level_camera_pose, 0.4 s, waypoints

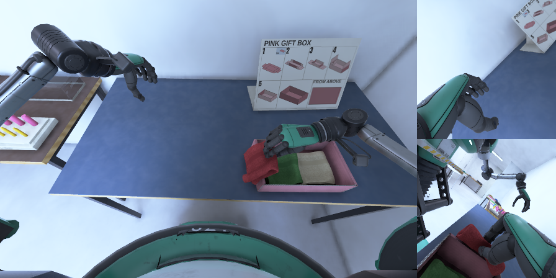R 194 439 237, -49 87 -4, -87 -49 -9, 5, tips 15 30 124, 17 51 125, 5 50 127, -13 47 121, -28 49 109. L -189 312 402, 10 98 14, -30 17 -94, 60, tips 15 -10 124, 21 -84 126, 4 -84 125, -13 -85 122, -28 -87 109. Base. Head 0 52. Camera 568, 0 83 56, 100 0 0
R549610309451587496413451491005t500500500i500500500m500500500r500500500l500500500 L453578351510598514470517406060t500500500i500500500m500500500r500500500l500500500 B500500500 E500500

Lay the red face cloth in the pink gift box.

R561617309451587495414450491000t502523492i502485494m500491495 Lt500500501m499500500r500501500
